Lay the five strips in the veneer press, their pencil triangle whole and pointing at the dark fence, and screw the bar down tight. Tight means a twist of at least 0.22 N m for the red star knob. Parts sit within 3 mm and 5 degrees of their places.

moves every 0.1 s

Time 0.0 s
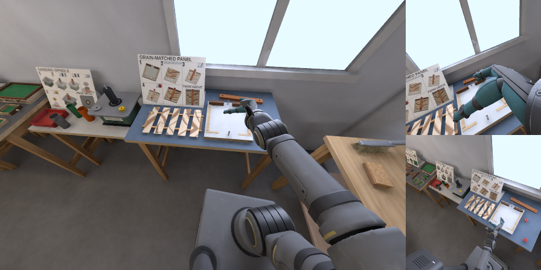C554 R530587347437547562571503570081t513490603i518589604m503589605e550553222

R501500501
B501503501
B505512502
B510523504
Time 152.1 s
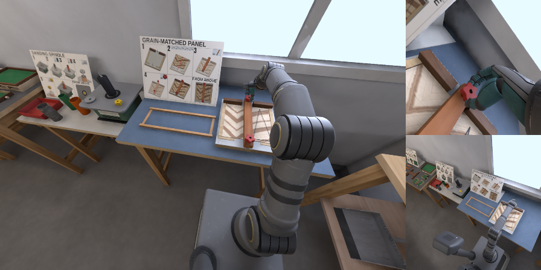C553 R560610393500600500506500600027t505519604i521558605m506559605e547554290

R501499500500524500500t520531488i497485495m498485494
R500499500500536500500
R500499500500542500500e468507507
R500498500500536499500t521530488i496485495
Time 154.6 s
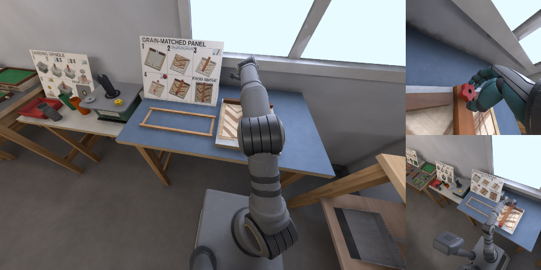C553 R560609393501600500578499563030t501517603i519561605m505558605e531560297

Rt510488501i500511500m501514500
Rt509491501i500507500m501514500
Rt505496501m501506500
Rt502500500
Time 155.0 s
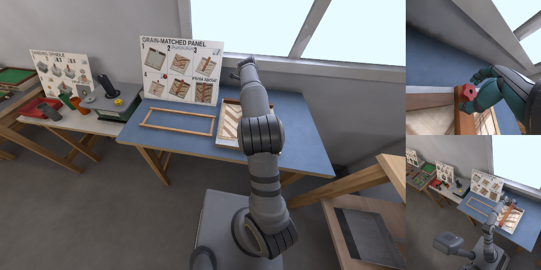C553 R560609393500600500578500563051t512507604i520570605m506572605e532561297

Rt500502500m500498500
hold
Rt500501500
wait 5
R501500499
hold
hold
hold
R500486497500495500500
R499473492500489500500
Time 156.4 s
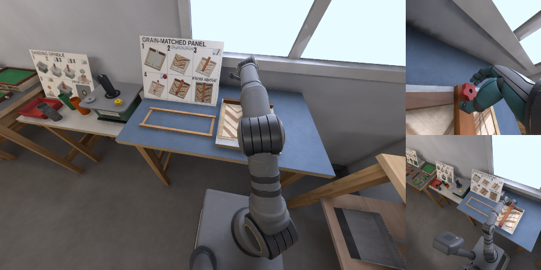C553 R560609393501600500577500564050t512508604i520570605m505571605e532560296

R497471479500484500500
R495478466500480500500
R492488453500478501500
R490495445500477501500
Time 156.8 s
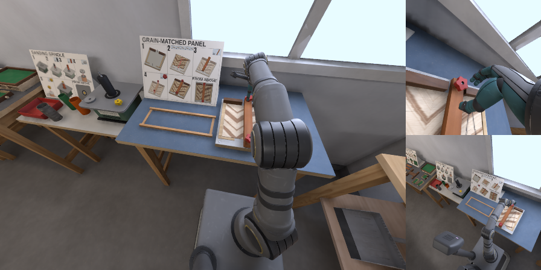C553 R558601384501600500562499578050t512508604i520570605m505571605e536551283

R489499441499476501500
R489500440499476500500
R489500439499475500500
R489500439499476500500
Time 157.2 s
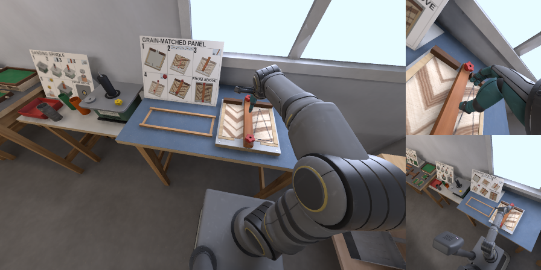C553 R554601364501600500539499592050t512508604i520570605m505571605e546545261

R489501439499476500500
R490501439499476500500
R490502442499476501500
R491504446499476501500
